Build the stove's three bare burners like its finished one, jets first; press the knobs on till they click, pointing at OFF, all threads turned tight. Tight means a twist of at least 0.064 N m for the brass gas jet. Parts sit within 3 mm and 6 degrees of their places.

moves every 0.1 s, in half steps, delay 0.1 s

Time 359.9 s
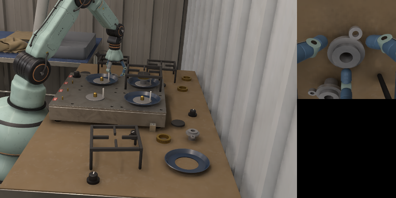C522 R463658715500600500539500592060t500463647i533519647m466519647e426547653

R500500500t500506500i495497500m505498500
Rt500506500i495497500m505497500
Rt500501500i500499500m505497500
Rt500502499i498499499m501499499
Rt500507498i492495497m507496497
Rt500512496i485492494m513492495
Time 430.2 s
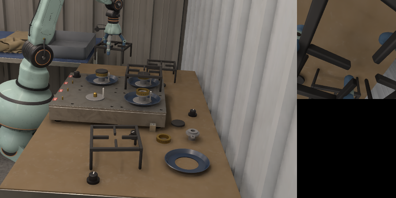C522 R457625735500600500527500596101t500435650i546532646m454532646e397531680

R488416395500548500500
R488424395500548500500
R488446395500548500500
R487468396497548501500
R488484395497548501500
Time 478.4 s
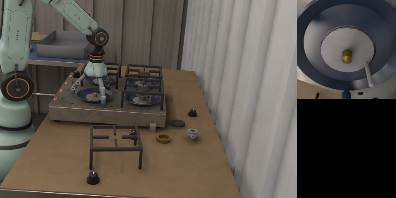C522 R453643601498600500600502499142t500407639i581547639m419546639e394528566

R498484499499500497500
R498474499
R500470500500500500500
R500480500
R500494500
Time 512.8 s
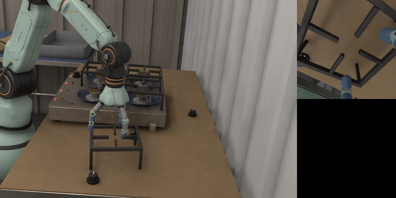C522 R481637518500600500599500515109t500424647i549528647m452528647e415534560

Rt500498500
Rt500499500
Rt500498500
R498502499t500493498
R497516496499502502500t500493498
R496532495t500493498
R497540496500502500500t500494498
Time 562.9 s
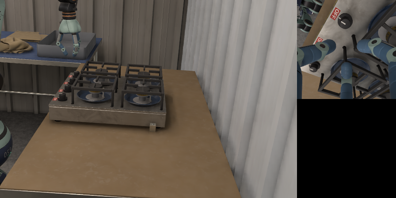C522 R422609640507600497599493508035t500474646i522513647m478513646e368530571

hold
hold
hold
hold
hold
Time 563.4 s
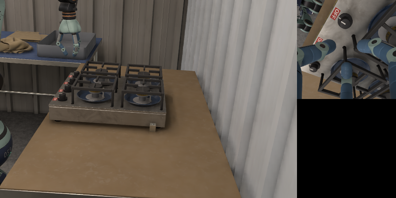C522 R422609640507600497599493508035t500474646i522513647m478513646e368530571

done
